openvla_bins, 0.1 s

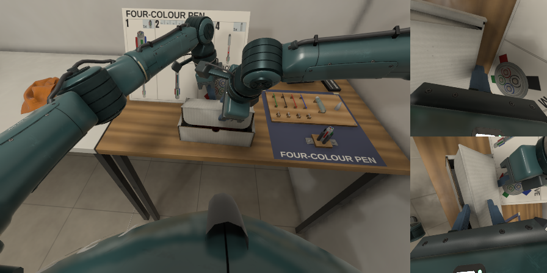R 50 -74 491, -19 18 96, 11 -97 21, 40. L 26 -128 614, 20 66 72, 13 -75 65, 0. Base. Camera 1201, 0 -66 -75

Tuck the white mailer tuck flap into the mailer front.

128 131 130 130 129 127 93 128 128 128 128 128 128 7 128 128 128
